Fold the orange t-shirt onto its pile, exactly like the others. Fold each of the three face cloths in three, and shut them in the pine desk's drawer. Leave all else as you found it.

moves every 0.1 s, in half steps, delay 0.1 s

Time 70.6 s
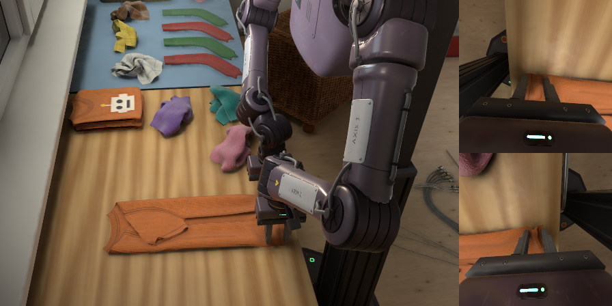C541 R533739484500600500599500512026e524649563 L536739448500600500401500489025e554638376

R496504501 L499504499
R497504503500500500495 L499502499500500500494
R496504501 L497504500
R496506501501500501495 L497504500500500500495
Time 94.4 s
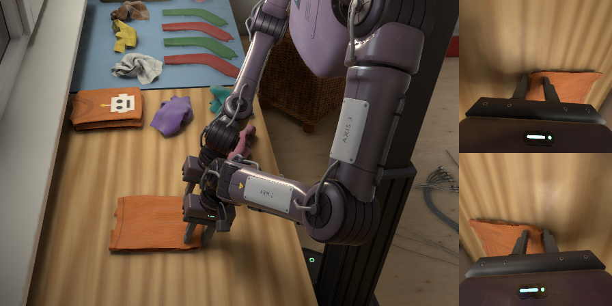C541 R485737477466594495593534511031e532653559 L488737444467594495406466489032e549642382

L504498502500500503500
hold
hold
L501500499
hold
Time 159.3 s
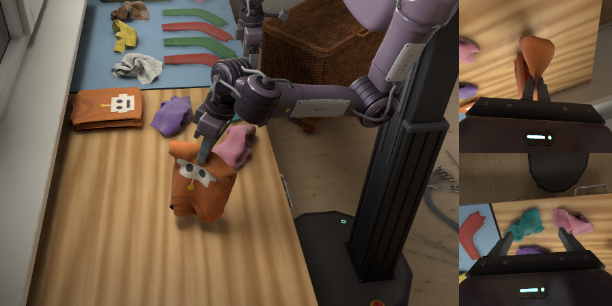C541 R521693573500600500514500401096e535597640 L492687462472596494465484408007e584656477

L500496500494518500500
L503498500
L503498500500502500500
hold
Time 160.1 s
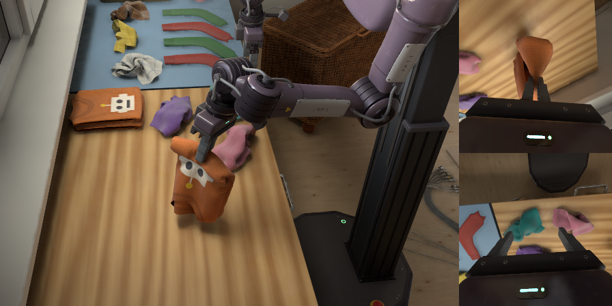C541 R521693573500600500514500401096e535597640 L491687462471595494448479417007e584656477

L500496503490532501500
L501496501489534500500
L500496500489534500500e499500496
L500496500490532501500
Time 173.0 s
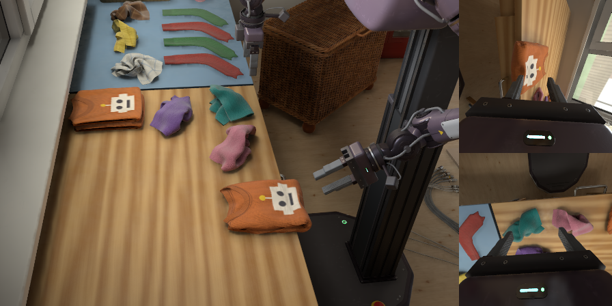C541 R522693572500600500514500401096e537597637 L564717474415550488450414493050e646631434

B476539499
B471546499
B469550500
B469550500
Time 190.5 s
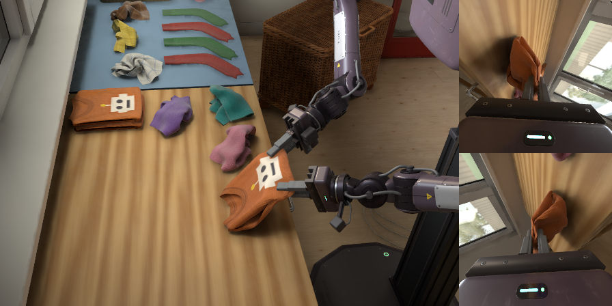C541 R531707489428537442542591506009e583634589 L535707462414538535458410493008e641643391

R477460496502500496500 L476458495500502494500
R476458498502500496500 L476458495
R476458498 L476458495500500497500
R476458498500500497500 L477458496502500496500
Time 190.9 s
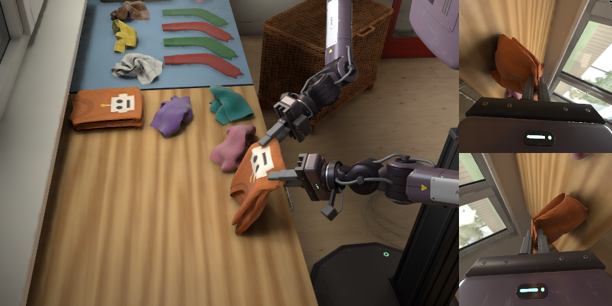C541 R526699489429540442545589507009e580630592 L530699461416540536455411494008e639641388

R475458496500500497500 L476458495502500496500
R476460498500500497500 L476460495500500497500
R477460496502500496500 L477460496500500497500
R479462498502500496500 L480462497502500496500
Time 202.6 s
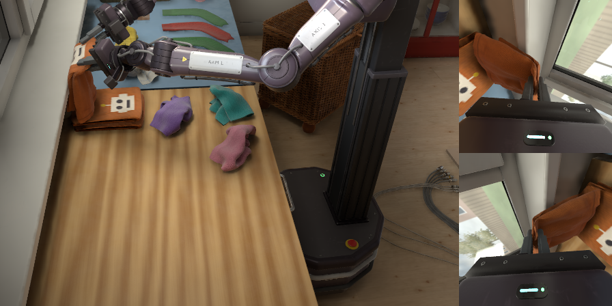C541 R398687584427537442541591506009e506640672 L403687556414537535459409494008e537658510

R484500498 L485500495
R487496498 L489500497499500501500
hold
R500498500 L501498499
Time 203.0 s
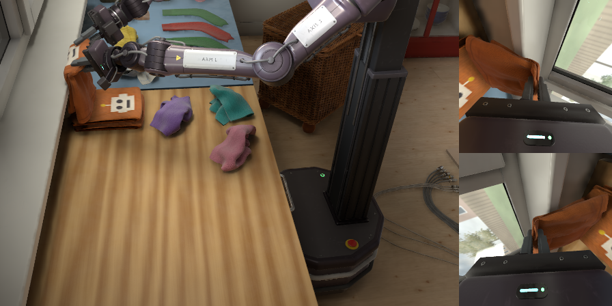C541 R394687584427536442541591506009e505640667 L399687556414536535459409495008e533655513

hold
hold
hold
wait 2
L504496499
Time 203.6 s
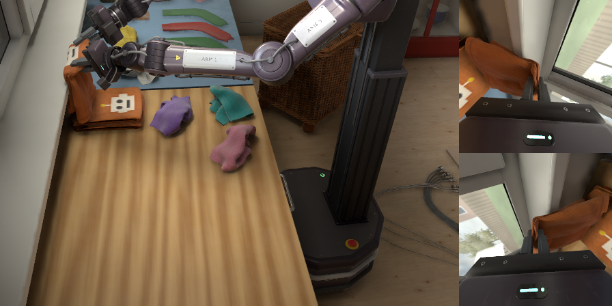C541 R394687584427536442541591506009e505640667 L399687556414536535459409495008e533655513

hold
hold
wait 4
R504498502 L504498499
R508504503 L507506502501500501500
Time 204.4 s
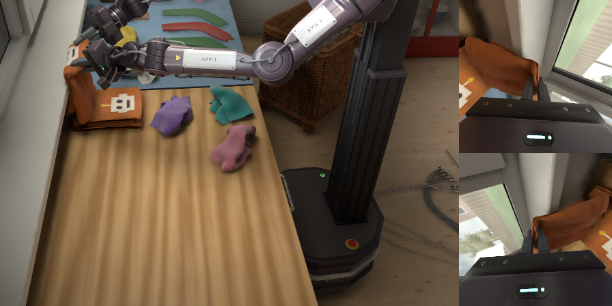C541 R394687584427536442541591506009e505640667 L399687556414536535459409495008e533655513

R513510505499500501500 L513514505
R515514505e504504502 L518516505
R520514503 L520514503
R523514504 L523516504
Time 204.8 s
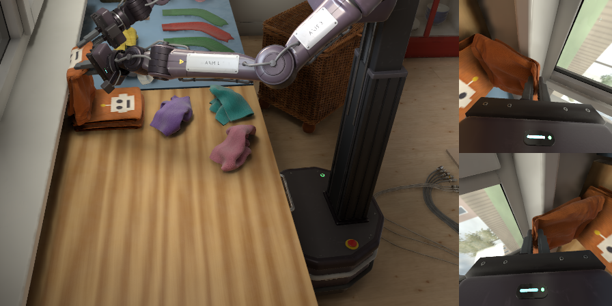C541 R396690585427536442540591506009e506641668 L401690556413536535460409494008e535657513

R525516504501500499500 L524516502501498499500
R527516502 L525516504500500497500
R527516502 L527516505500500497500
R528520504500500497500 L528518504500500497500
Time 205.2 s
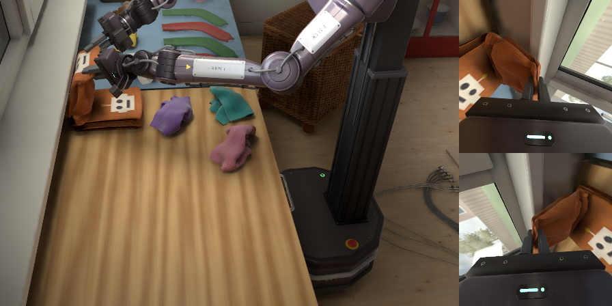C541 R401694585427536442541591506009e507643671 L406694557414537535459409494008e539660511

R528522504 L527520502500500497500
R525522504500500497500 L527524502502500496500
R527526502500500494500 L528526504502500496500
R528526504 L528526504
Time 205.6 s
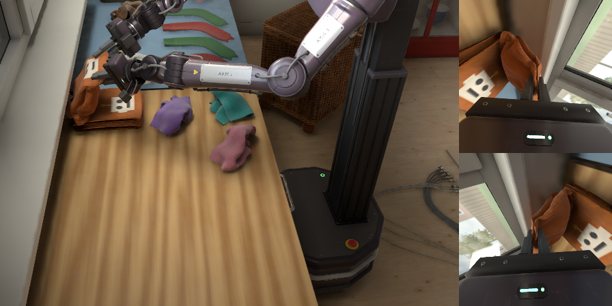C541 R406699586428538442543590506009e510645674 L412699558415539535456410493008e543663510

R525524504502500496500 L525524504500500497500
R524524505 L524526502500500494500
R521522502500500497500 L521522502
R520522501500500497500 L520522503502500496500
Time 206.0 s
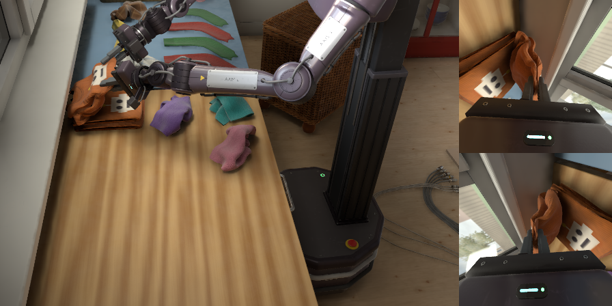C541 R412705587429541442546589507009e512647676 L417705559416541535454412493008e546666509

R518520502500500497500 L518520502
R518518502500500497500 L517518501500500497500
R516516502500500497500 L517518501500500497500
R516518502500500497500 L516516502500500497500
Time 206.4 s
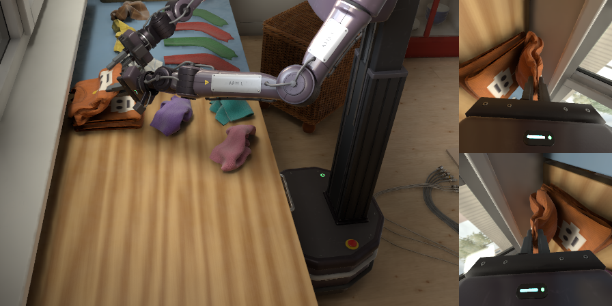C541 R415710587430542442548588507009e513649677 L420710559417543535452413493008e549667509

R513516502500500497500 L513514502500500497500
R508508500 L508508500
hold
L503500500
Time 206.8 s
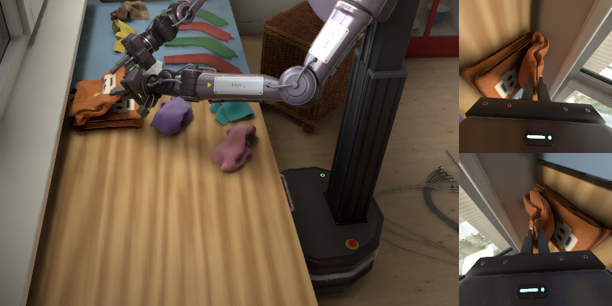C541 R417713588431544442549587507009e514650677 L422713560417544535451413493008e550668509

hold
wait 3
R501496499
hold
hold
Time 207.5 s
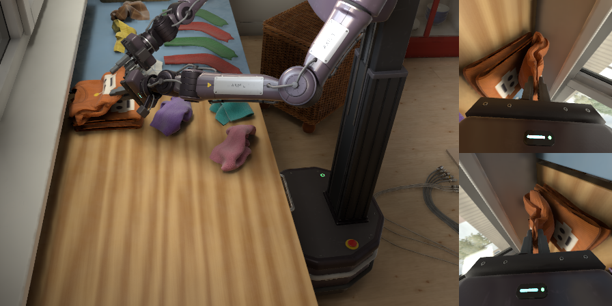C541 R417713587431544442549587507009e514650677 L422713560417544535451413493008e550668509

hold
R507484502 L507484499
R511472503500500503500 L511470500501500501500
R514466503e498484516 L516466502500502503500
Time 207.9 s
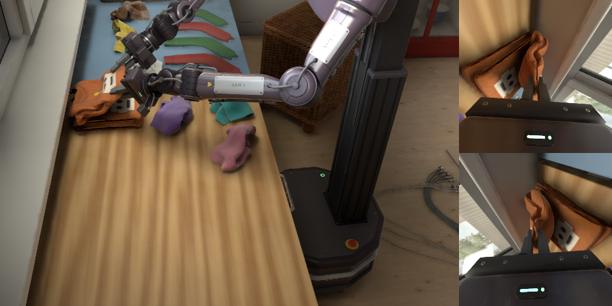C541 R417711587431543442549587507009e514649677 L422711560417544535451413492008e551668508

R516468502500500503500 L516468502500502503500
R516468502500500503500 L514466500500500503500
R518470502500500503500 L516466502500500503500
R520466503501500504500 L518466502498500504500
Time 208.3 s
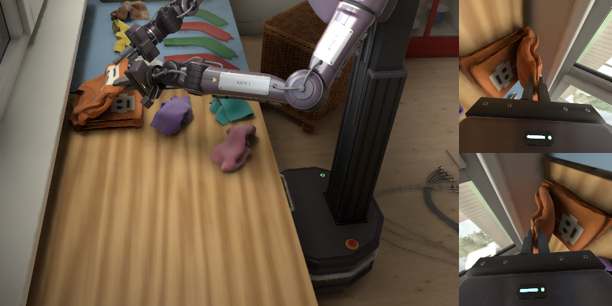C541 R420704588430542442547588507009e515646682 L425704560416542536453412493008e553668505

R521466502501500504500 L523466501498500504500
R523464504498500504500 L525466504501500504500
R524466502498500504500 L525466504501500504500
R524468502500500503500 L525468504
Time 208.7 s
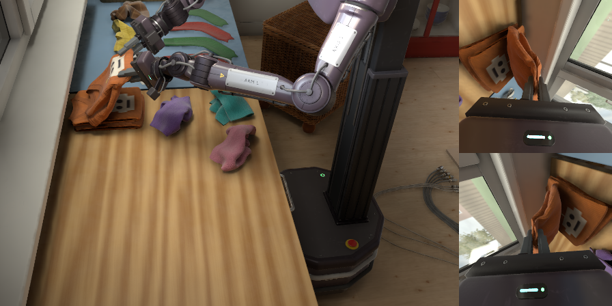C541 R425696589428539443544590507009e517643688 L431696561415539536456410493008e558669500

R524468502500500503500 L523468501498500504500
R524470502498500504500 L523470504
R524472502 L521472502
R521474502 L521474502500500503500
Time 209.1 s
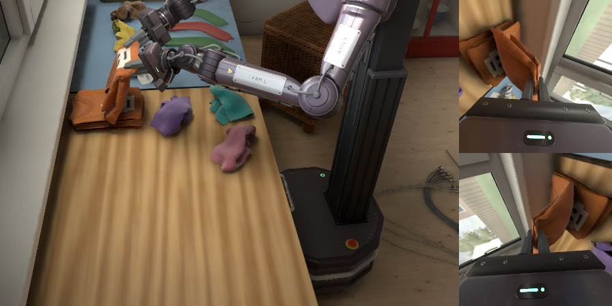C541 R430691589427538442542591506009e519642691 L435690561414538535458410494008e561668498

R521474502 L521476502
R521476502500500503500 L521476502
R521478502 L521476502
R521480502 L521478502
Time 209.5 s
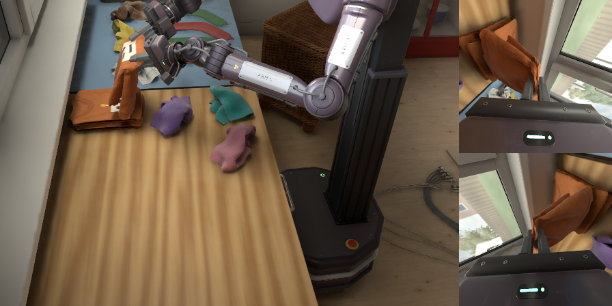C541 R434685590427537442541591506009e521640695 L439685562414537535459409494008e563668496

R518480502 L518480502500500503500
R511486500 L511488500
hold
hold
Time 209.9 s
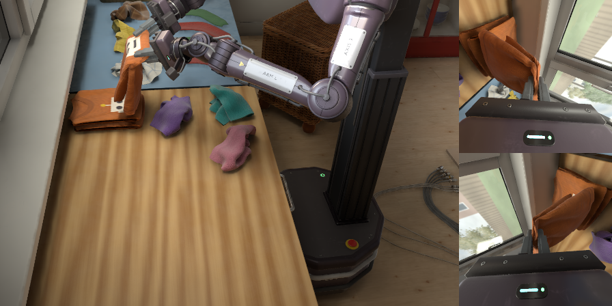C541 R437682590427537442541591506009e522639697 L442682562413536535460409494008e565668494

hold
hold
hold
hold
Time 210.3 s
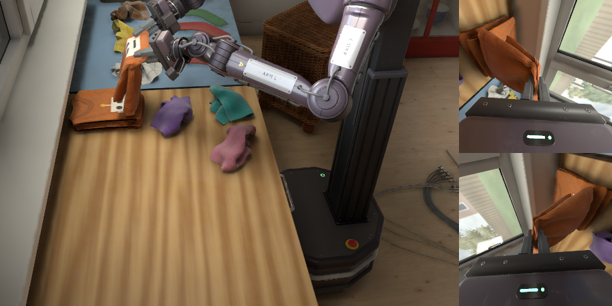C541 R437682590427537442541591506009e522639697 L442682562413536535460409494008e565668494

hold
hold
hold
hold
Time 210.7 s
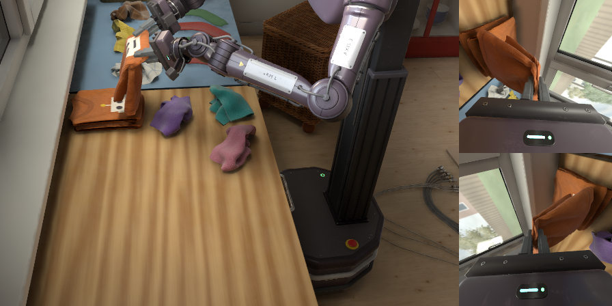C541 R437682590427537442541591506009e522639697 L442682562413536535460409494008e565668494

L503498500
hold
hold
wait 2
R556498507500500503500e516492520 L555498509
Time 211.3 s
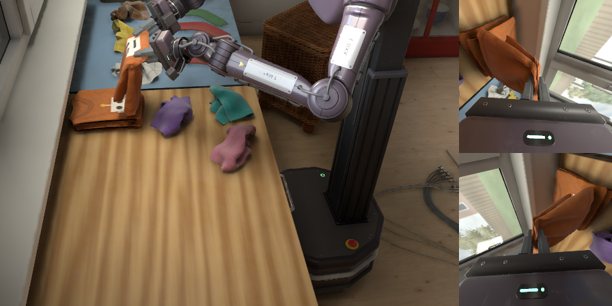C541 R437682590427537442541591506009e522639697 L442682562413536535460409494008e565668494

R586496513 L586494513
R499486499 L497486500
R379482479 L376482482
R328494472 L328494475
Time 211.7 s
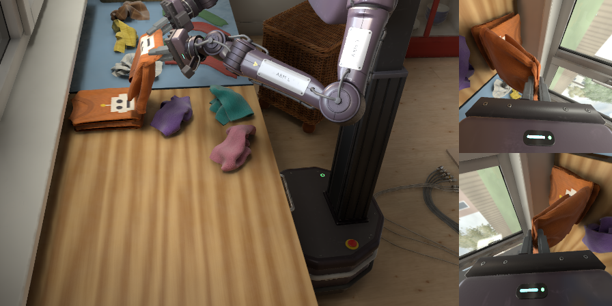C541 R444681592426535442539592506009e525637700 L449681564413535535461408494008e569668492

R341504477e436502417 L342504475500500497500
R366498480500498500500e440494413 L366498480
R401498486 L399498485
R479532498 L477530496
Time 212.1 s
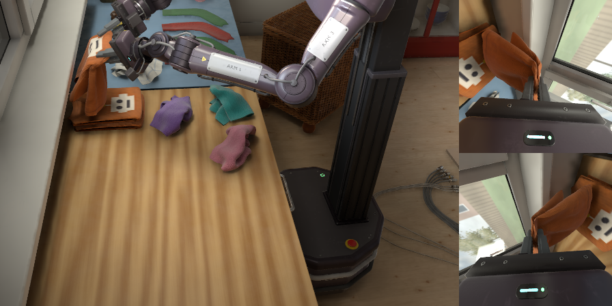C541 R408681586427536442540591506009e510638682 L413681559414536535459409494008e545662504

R545576507 L547576506
R568626511 L568626508
R558648509 L558648506
R547620506e516548474 L547618506
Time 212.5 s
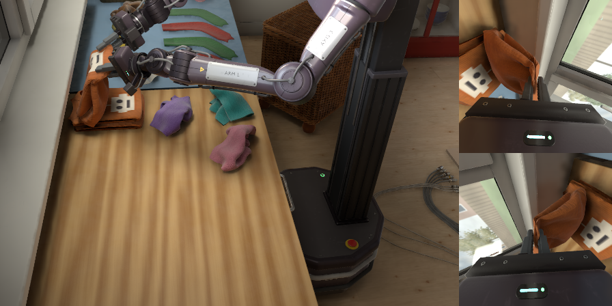C541 R411697587427536442540592506009e512645678 L416697559413536535460409494008e548666507

R538568505e513526491 L538568505
R524524502 L524526502
R513506502 L511506500
hold
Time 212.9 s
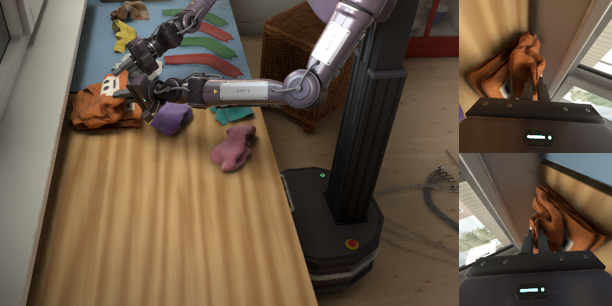C541 R419715588427535442540592506009e516653676 L424715560413536535460409494008e554671509

hold
L501498499
hold
hold
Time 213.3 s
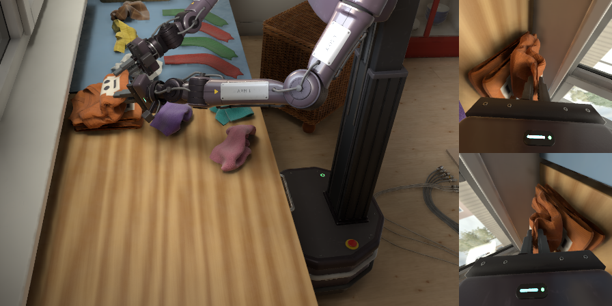C541 R419715588427535442540592506009e516653676 L424715560413536535460409494008e553671509

R506498500 L506498500
R514500500500500497500 L514498500500500497500
R525500504 L524500502
R530500505500502494500 L530502502500500494500
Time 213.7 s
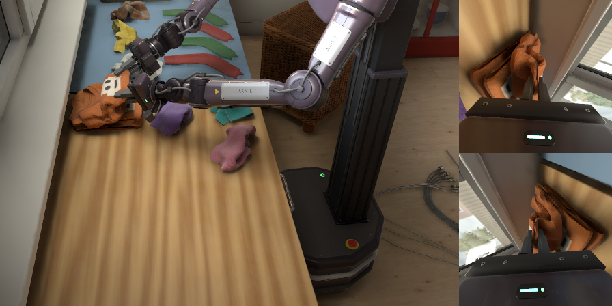C541 R420715588427536442540591506009e516653677 L425715560414537535459409494008e554671509

R531502504 L531502504
R530504502500500494500 L530504502502500496500
R528508504500500494500 L528506504502500496500
R527506505500500494500 L528506504500500494500
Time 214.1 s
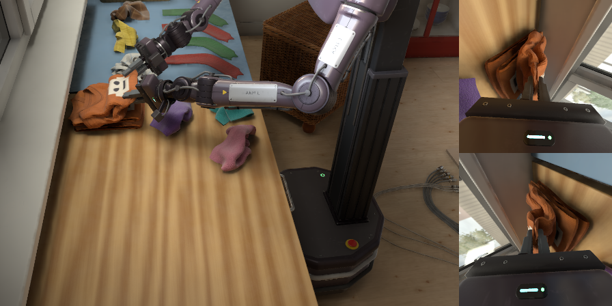C541 R426716589428539442544590506009e519652681 L431716561415539535456410494008e559672506

R528508504502500493500 L528508504500500492500
R528508504502500493500 L528508504500500492500
R528510504502500493500 L528510504500500492500
R525510504502500493500 L525512504502502493500
